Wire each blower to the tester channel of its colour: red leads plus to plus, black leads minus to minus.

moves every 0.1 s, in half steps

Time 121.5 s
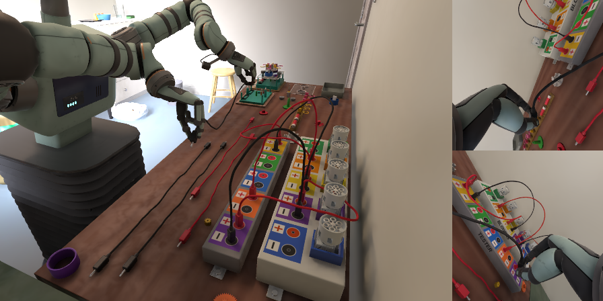C531 R483566381517593467590472467002t513529605i513549605m506538552e427514337 L519565473528590533409513540002t512472604i513451606m505462553e467512539

R524436482526494474500t501512496i502489496 L501434448472504504500
R525436478524492474500t501513495i502488495 L501440441474504504500
R529442471524492474500t501515495i502486494 L499448434474504504500
R532450461526494474500t502516494i503484493 L495456428473504502500
R533468450526494474500t502518493i503482492 L490468424473504502500
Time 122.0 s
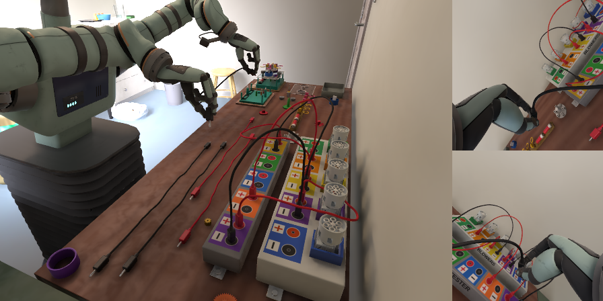C531 R492551374541591491584459464001t513529604i514548605m506538553e415518324 L520551454525596508410520539002t512472604i513451606m505462553e469508534

R533488444527494477500i503483493 L487478422472504504500t502491497m500500499
R535510444531494491500 L487490420472504504500t502489496i502511496
R535528450533496505500t505517494i497483492 L487498420473504502500t502487495i502513495e525494457
R531540457533496511500 L487504420472504504500t502486495i503515494
R527550465533494513500 L487508422472504504500t502484494i503516493
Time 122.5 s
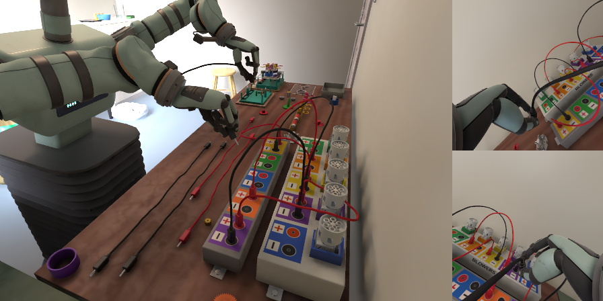C531 R501556361542589516584468457000t509531604i521547605m506538553e406527316 L517550434522596485410526536002t512471604i513452605m505462552e475507523

R523558472535494513500t508516494i496483492 L492518423472504504500t502482493i503518492
R522560477535496513500e501532496 L494526425471504502500
R519562480533496513500t511510496i495487494e506528500 L498538432471504502500
R516564485533496513500t510510497i499490496 L505548440473504502500t505483494
R515568487526496509500t506509498i500494498 L510552455476504503500
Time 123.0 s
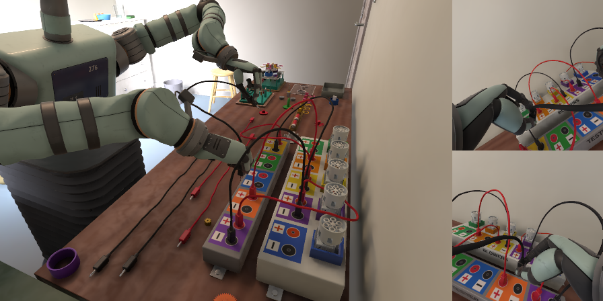C531 R507576355528583548589495455002t516528605i513548605m506538552e405535315 L517560411517589458411532532000t509469603i520453605m505462552e483515512

R516572489516498506500t501510497 L514556471478504502500t509485495i497518492
R513564494507498504500t499509497 L512548484482502501500
R508550498 L510534493486502502500t510484494
R502526499 L504518499492502500500t509488496i499513495
Rt498509498i502491497 Lt505493498i499508497
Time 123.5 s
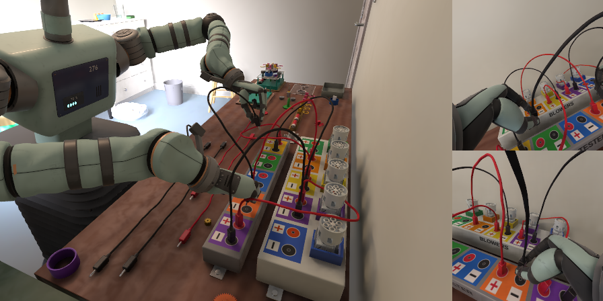C531 R510589354526581553590500456002t515529604i513549606m506538553e408544316 L519570407515584447411534529002t516471604i514452606m505462552e487526511

Lt502492498
Lt499492497i501508497
Lt498492497
R499498502
L499498502
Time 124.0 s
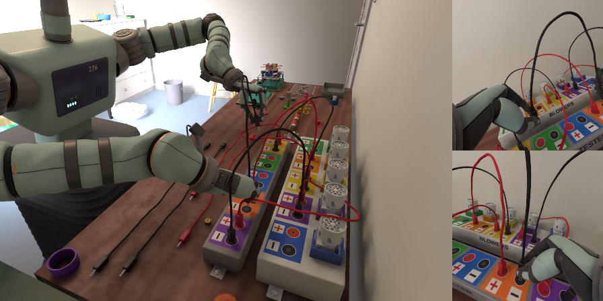C531 R510589354526581553590500456002t513529605i514549606m506538553e408544316 L519570408515584447411534529002t515472604i513451606m505462552e487527511

hold
hold
hold
hold
hold
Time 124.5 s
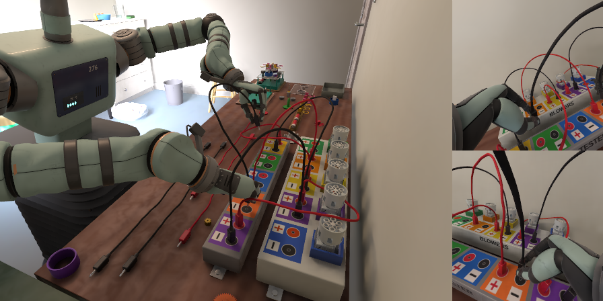C531 R510589354526581552590500456002t513529605i514549606m506538553e408544316 L519570408515584447411534529002t515472604i513451606m505462552e487527511

hold
Lt499492498
hold
hold
hold
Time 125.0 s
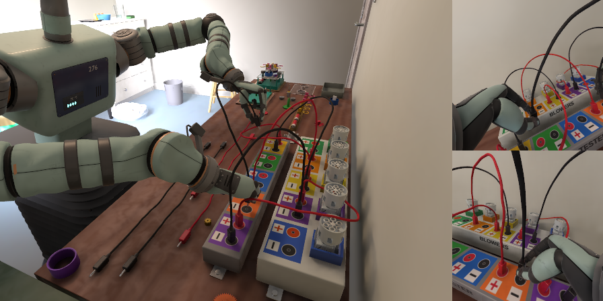C531 R510589354526581552590500456002t513529605i514549606m506538553e408544316 L519570408515584447411534529002t514472604i513452605m505462552e487527511

hold
hold
hold
hold
hold
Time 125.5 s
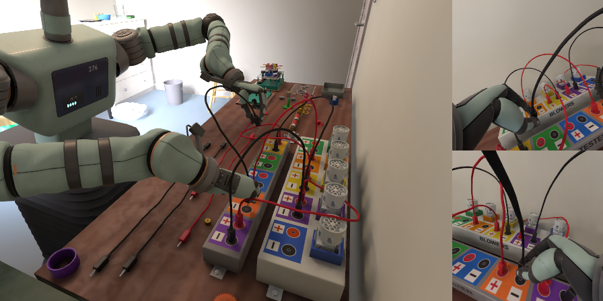C531 R510589354526581552590500456002t513529605i514549606m506538553e408544316 L519570408515584447411534529002t513472604i513452605m505462552e487527511

hold
hold
hold
Lt499491497
R496498501
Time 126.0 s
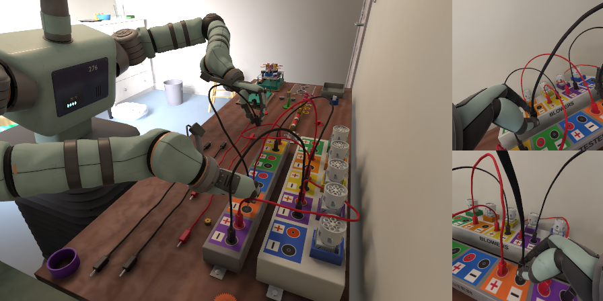C531 R510589354526581552590500456002t513529605i514549606m506538553e408544316 L519570408515584447411534529002t513472604i513452605m505462552e487527511

R494502502
R494506502 L504496499499500502500
R494508502 L523494485498500509500e504494480
R496508501 L545494470498500515500e508488462
R498506501 L564496456499502519500t502491497i502510496e510486441
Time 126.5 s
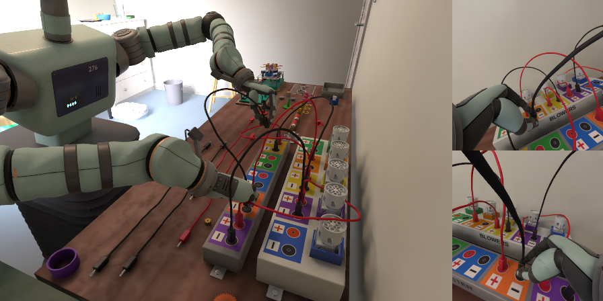C531 R510592354526581552590500456002t513529605i514549606m506538553e407545316 L527570403507584446408527529002t511472604i513451605m505462552e488525507

R498504501500504500500 L576500448499502523500t502489497i502512496
R498502501500510500500 L584506446498502528500t502487496i502513495
R496500501500516500500t501510497i501490497 L582516446497502526500t502484495i502514495
R497500503500518500500t501512496i501488496 L577530450497500524500t503483494i503516493
R497498503500518500500t501514495i501486495 L561546461496500522500t503482493i503517492
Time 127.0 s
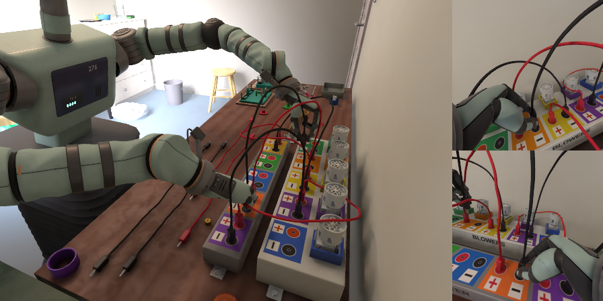C531 R510592354532581549584500446002t513529605i513549606m506538552e407547316 L548576388485582445405504531001t512471604i514452605m505462552e490528483

R497498503500518500500t501516494i502485494 L537552478498500513500i504519492
R497498503500516500500t501517493i503483493 L517546493499500504500
R497496503500510500500t502519493i504481492 L504524499t504483494i500517493
Lt503488497i502512496
Rt502518493 Lt503492498i502509497
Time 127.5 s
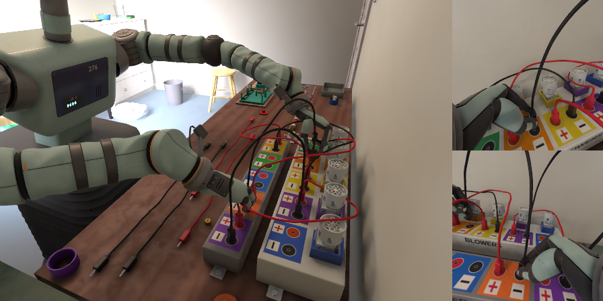C531 R510592354536581546579500438001t513530605i513549606m506538552e408548316 L552584386482581445405500531002t511471604i513452606m505462552e489540474

Rt501513496i502487495
Rt501509497i502491497
Li501510497
L495496504
L493496504498500501500
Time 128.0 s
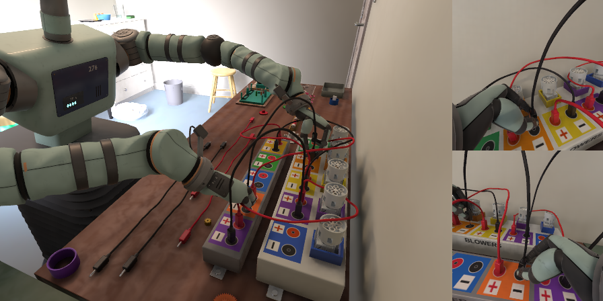C531 R510592354536581546579500438002t513529605i514549606m506538553e408548316 L551584386482581444405500531002t512472604i513452606m505462552e489539474

hold
hold
hold
hold
hold
L497500503
